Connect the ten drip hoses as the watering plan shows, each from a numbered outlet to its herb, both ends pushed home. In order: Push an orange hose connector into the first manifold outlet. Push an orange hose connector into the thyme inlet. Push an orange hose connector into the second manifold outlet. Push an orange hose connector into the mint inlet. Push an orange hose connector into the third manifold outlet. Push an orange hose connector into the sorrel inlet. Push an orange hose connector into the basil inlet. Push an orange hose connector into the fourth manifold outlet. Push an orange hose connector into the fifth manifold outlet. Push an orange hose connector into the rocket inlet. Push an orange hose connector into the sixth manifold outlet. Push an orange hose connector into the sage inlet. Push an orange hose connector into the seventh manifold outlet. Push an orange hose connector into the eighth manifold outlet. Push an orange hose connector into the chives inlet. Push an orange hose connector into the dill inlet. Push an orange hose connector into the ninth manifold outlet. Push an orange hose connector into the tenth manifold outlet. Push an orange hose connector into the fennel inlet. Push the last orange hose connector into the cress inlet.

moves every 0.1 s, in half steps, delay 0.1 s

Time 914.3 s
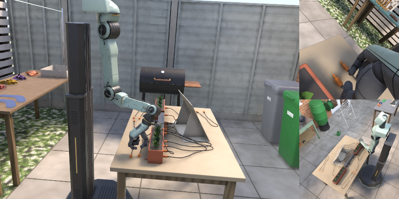C517 R494688597513599499403512479007t522538629i524575631m508552590r487549580e445614655

hold
hold
R501500516504484502500t500498500i500502500
R499500528506472502500t500497500i500503500
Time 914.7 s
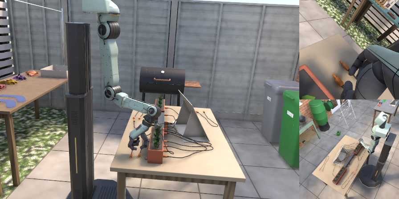C517 R494688597513599499403512480007t522538629i524575631m508552590r487549580e446614655

R497500520504480502500
R498498508502494500500
hold
hold
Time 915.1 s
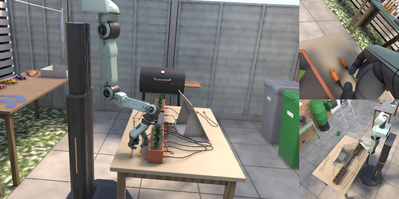C517 R494688601512599504406512468011t522535629i524578631m508552590r487549580e442614657

R503514488500506500500
R507524480500510500500
R509528476500512500500
R509528476500512500500
